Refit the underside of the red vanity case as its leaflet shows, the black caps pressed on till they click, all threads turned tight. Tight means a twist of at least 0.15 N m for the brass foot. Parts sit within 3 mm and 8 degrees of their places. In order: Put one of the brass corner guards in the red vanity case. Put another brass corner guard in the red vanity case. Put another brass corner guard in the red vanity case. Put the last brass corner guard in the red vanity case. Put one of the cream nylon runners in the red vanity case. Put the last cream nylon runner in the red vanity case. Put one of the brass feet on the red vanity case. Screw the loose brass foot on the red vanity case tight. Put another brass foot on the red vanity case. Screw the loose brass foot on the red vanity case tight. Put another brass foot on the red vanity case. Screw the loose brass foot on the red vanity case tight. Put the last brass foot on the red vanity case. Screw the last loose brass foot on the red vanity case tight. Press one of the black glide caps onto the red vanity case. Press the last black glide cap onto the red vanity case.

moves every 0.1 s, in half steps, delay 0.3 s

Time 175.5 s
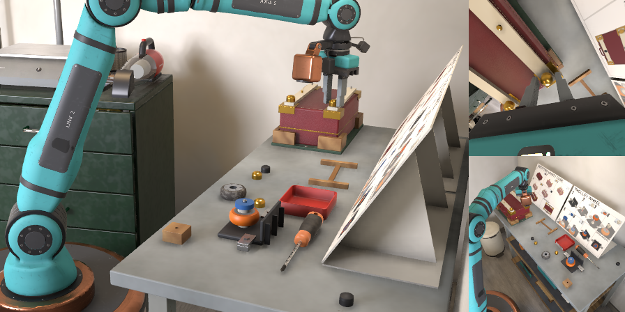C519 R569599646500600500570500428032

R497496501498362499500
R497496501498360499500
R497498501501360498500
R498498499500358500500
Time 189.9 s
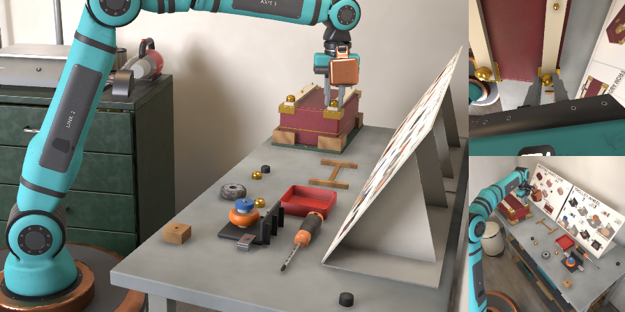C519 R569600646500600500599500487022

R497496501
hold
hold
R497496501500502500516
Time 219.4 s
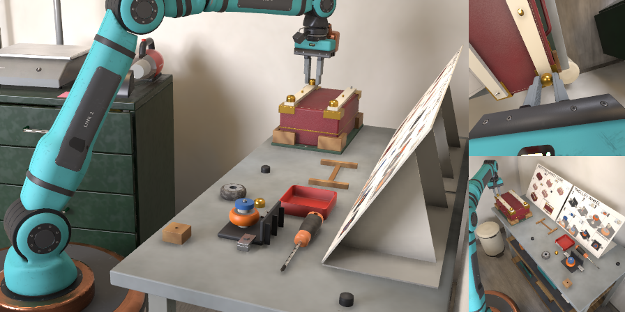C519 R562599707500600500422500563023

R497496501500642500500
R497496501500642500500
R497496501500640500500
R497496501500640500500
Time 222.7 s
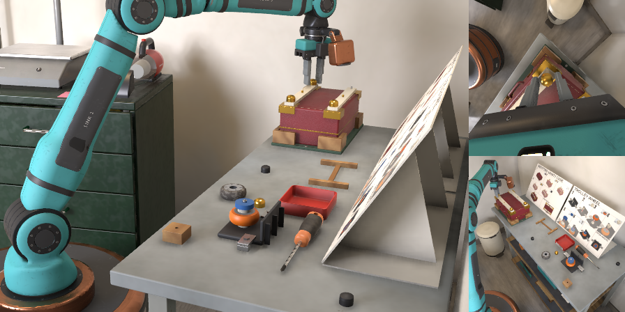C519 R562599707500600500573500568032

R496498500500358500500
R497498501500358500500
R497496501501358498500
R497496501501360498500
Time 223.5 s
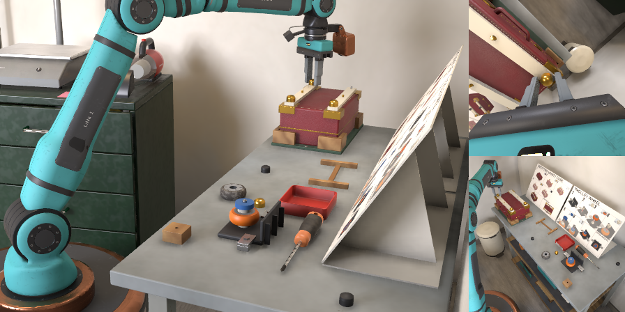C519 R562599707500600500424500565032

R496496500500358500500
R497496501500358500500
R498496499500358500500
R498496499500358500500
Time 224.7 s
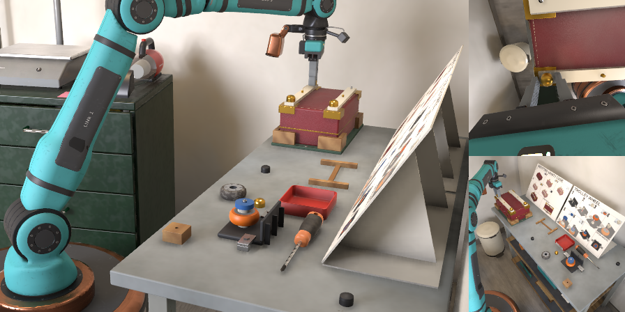C519 R562599707500600501498501400032

R497498501500498500500
hold
hold
hold
R498496499500500500468
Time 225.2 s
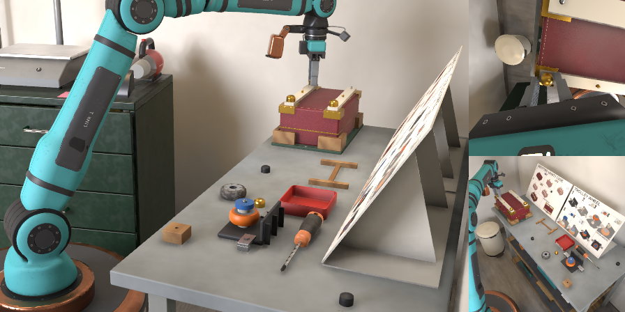C519 R562599707500600500503500400032

hold
hold
hold
R497496501500510500500
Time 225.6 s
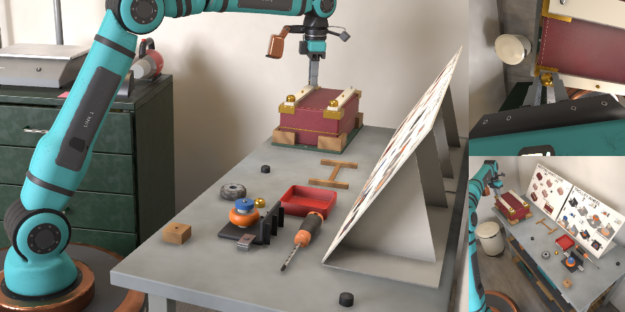C519 R562599707500600500503500400022

R497496501498524499500
R497496501498552499500
R497496501500588500500
R498496499500618500500
R498496499500634500500
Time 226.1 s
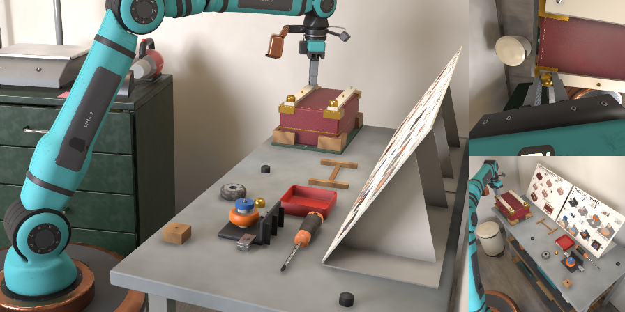C519 R562599707500600500487500401022

R498496499500638500500
R498496499500640500500
R497496501500642500500
R497496501500642500500
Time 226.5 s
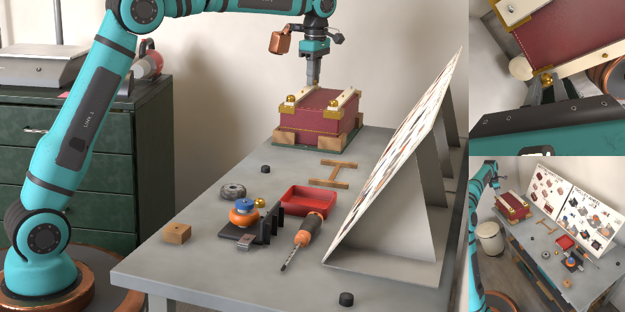C519 R562599707500600500431500428022

R497496501500642500500
R497496501500642500500
R498496499500642500500
R498496499500642500500
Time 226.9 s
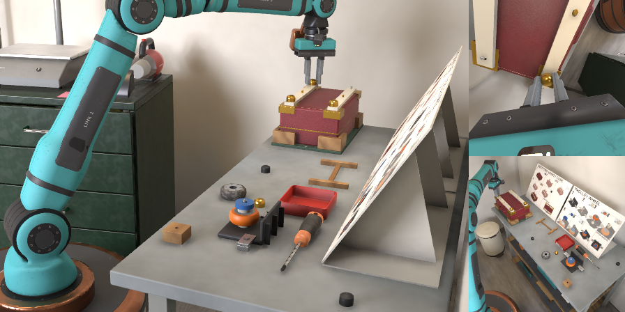C519 R562599707500600501400500499022

R498496499500642500500
R498496499500640500500
R497496501500640500500
R497496501500642500500
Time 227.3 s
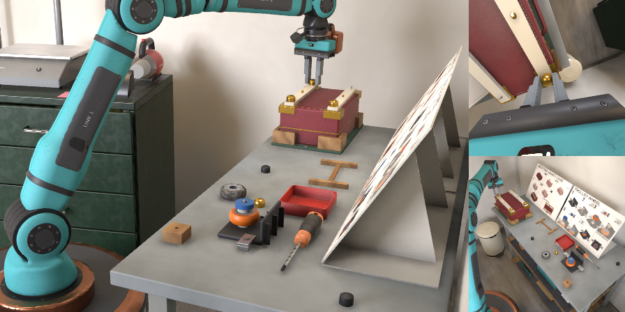C519 R562599707500600501429500570022

R497496501499642502500
R497496501499642502500
R498496499499642502500
R498496499498642499500
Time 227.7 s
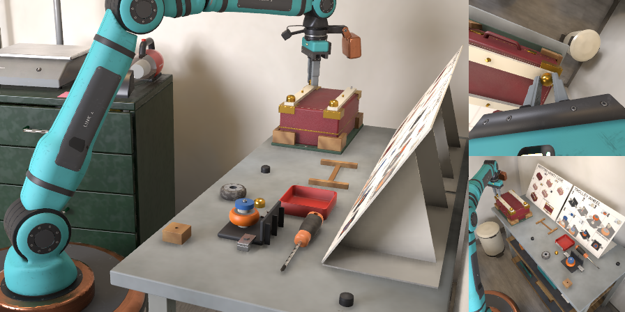C519 R562599707500600501510499600022

R498496499498642499500
R498496499498640499500
R497496501499640502500
R497496501499642502500
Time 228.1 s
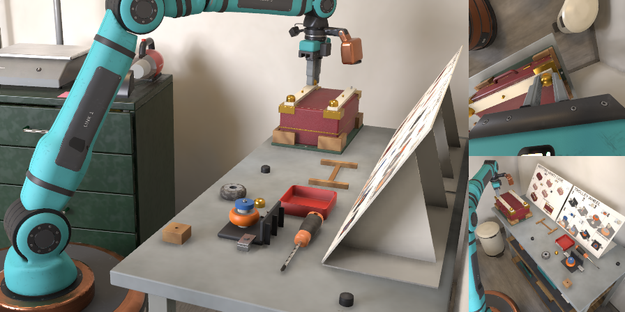C519 R562599707500600501578499563022

R497496501499642502500
R497496501499642502500
R497496501499618502500
R497496501500576500500
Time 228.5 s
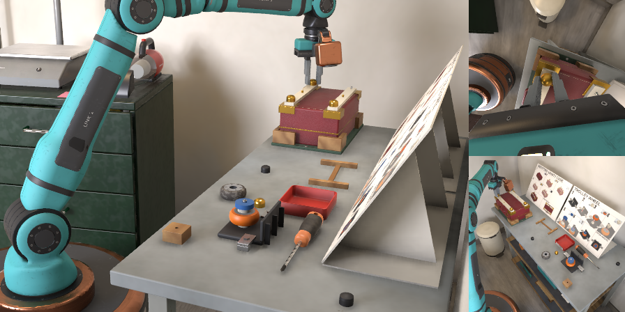C519 R562600707500600500600500499022

hold
hold
hold
hold
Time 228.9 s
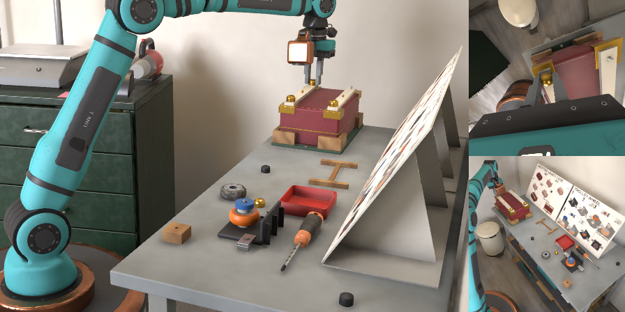C519 R562600707500600500586500449022

R498496499500500500510
hold
hold
hold
R496496500500498500500
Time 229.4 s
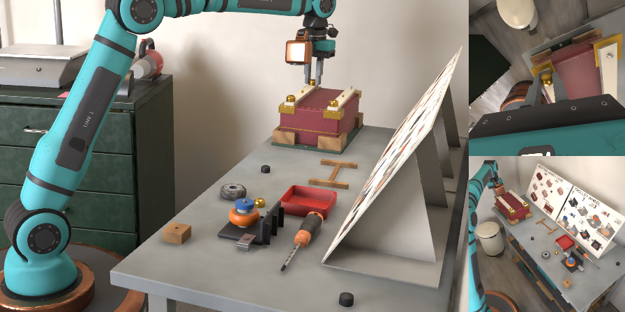C519 R562599707500600500586500448032

R496498500500484500500
R496498500500464500500
R497498501500430500500
R497498501500396500500
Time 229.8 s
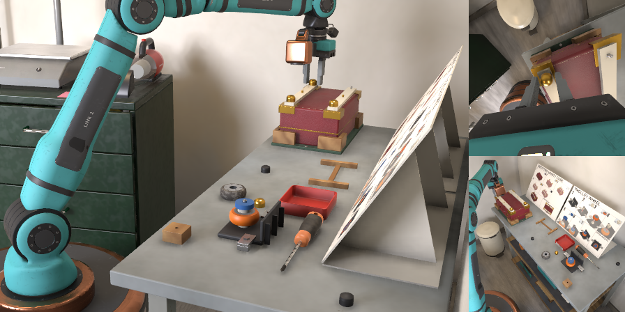C519 R562599707500600500587500450032

R497496501500374500500
R497496501500362500500
R497496501500360500500
R497498501501358498500
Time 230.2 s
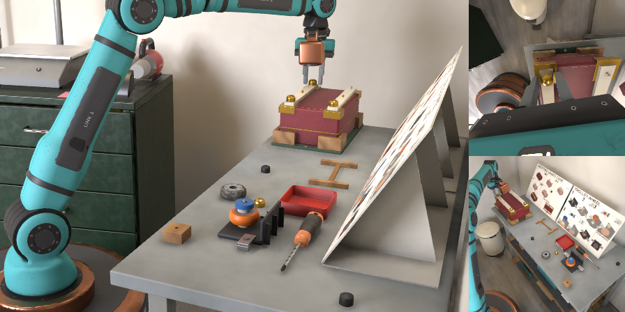C519 R562600707500600500600500506032

R497498501501358498500
R497496498501358498500
R497496498500360500500
R498496499500360500500
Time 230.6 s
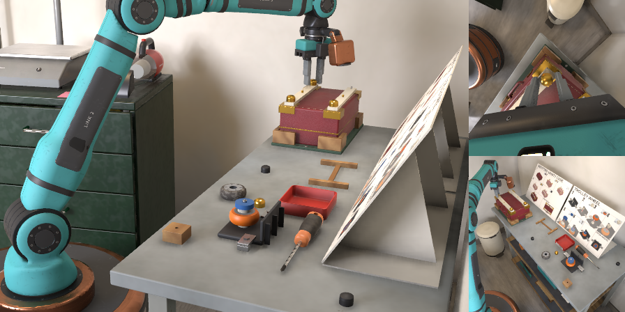C519 R562600707500600500566500575032

R497498501500360500500
R497498501501358498500
R497496501503358499500
R498496499503358499500
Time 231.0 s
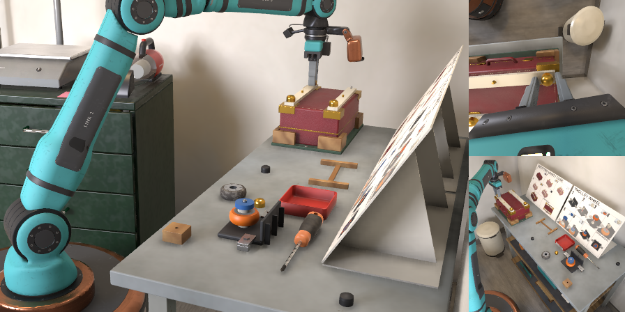C519 R562600707500600500504500600032

R498496499500358500500
R498498499500358500500
R496498500500360500500
R497498501500360500500
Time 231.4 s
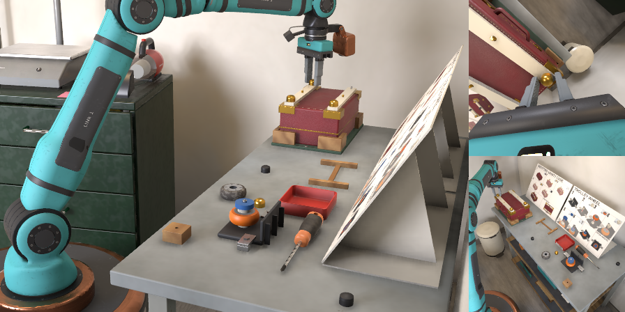C519 R562599707500600500431500573032

R497496501500360500500
R497496501500358500500
R497496501500358500500
R498496499500358500500
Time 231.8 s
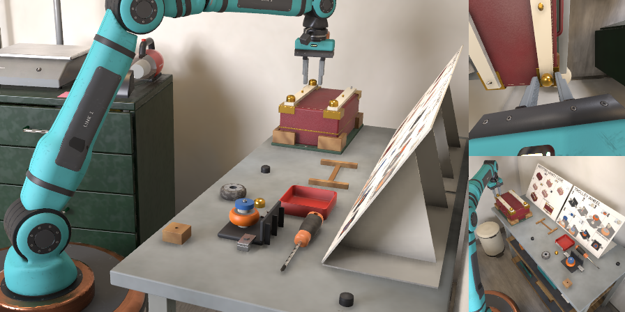C519 R562600707500600500400500493032

R498496499500358500500
R498498499500360500500
R497498501500360500500
R497498501500366500500
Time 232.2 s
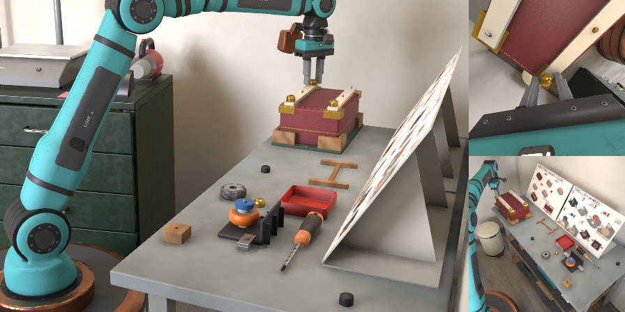C519 R562599707500600500428500430032

R497496501500402500500
hold
hold
hold
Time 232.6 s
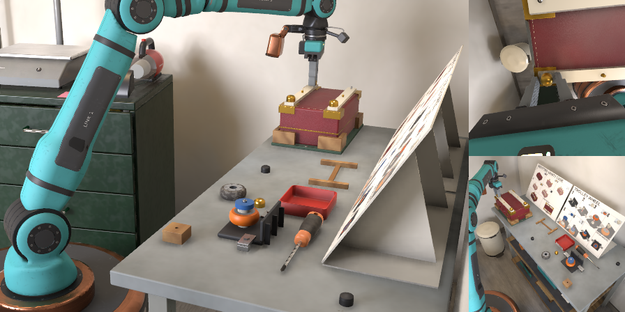C519 R562599707500600501498501400032

hold
hold
R497498501500500500468
hold
hold
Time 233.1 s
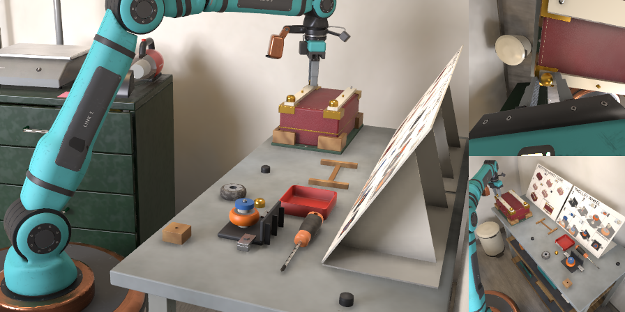C519 R562599707500600501502501400032

hold
R496498500500508500500
R496498500500522500500
R496498500500552500500
R496498500500586500500
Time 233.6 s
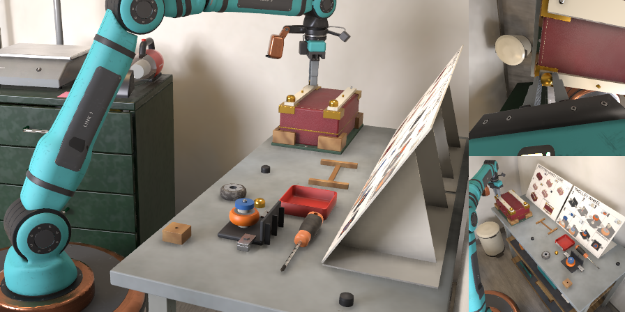C519 R562599707500600501502501400023

R496498500500614500500
R497498501499630502500
R497498501499636502500
R497498501499638502500
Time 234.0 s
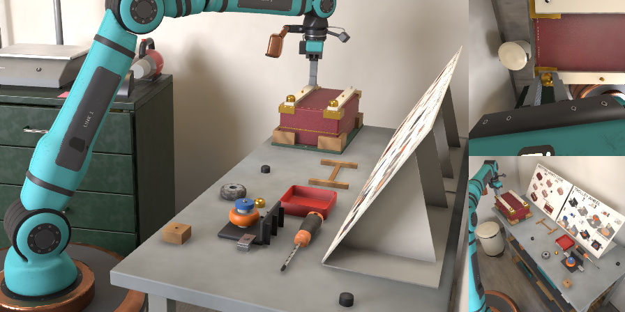C519 R562599707500600501472501404022

R497498501500638500500
R497498501500638500500
R497496501500638500500
R497496501500638500500
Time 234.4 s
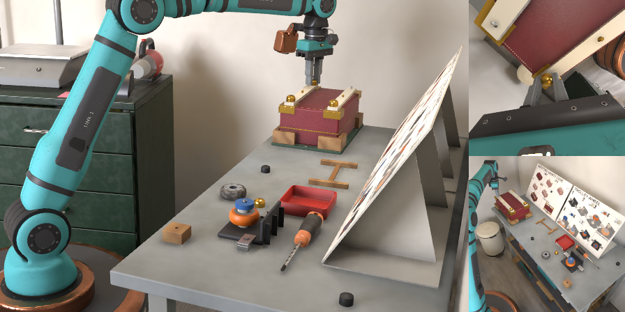C519 R562599707500600500409500458022

R497496501500638500500
R497496501500638500500
R497496501500638500500
R497496501500638500500
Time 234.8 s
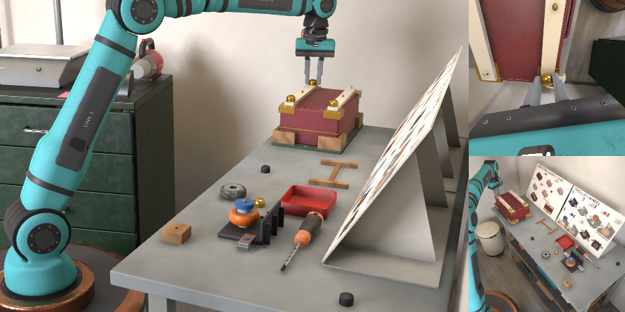C519 R562600707500600500403500524022

R498496499498636499500
R498496499498636499500
R498496499498638499500
R497496501498638499500
